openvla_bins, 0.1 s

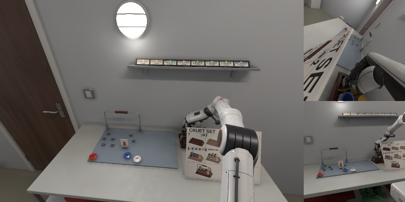R 282 230 938, 0 85 53, -96 -14 24, 2, tips 22 54 176, 33 74 177, 9 81 178, -15 61 79, -31 60 72. Base. Camera 785, 0 -87 -49

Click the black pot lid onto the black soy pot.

128 128 128 128 128 128 9 128 126 128 128 130 128 128 129 128 128 128 128 128 128 128 128 128 128
